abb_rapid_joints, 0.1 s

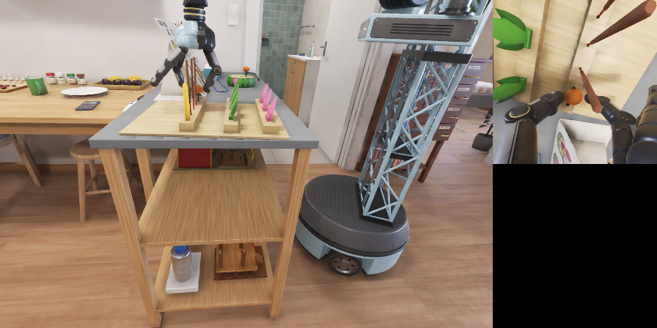R joints -40 56 3 80 -4 43 8, 655 528 932, 2 1 -100, 81 59 2, 36, tips 0 -31 176, 30 125 157, 0 28 178, -30 124 157. Torso joints 626. Base. Camera 262 1193 1072, 27 -83 -48, -94 -33 5
MoveAbsJ [-40.1,55.9,2.6,80.1,-3.6,42.8,7.8], vmax, fine, tool0;
g_MoveTo 36.4;
Set_thumb [0.0,-31.2,175.9];
Set_index [30.3,124.7,156.8];
Set_middle [0.0,28.5,178.4];
Set_ring [-30.3,124.3,157.1];
Set_torso [625.7];
Set_base [0.0,0.0,0.0];

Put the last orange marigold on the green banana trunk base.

MoveAbsJ [-40.1,56.1,2.6,80.2,-3.6,42.4,7.8], vmax, fine, tool0;
g_MoveTo 27.0;
Set_thumb [0.0,-26.1,176.0];
Set_index [30.3,124.2,157.1];
Set_middle [0.0,22.6,178.4];
Set_ring [-30.3,124.1,157.3];
Set_base [0.1,0.0,0.0];
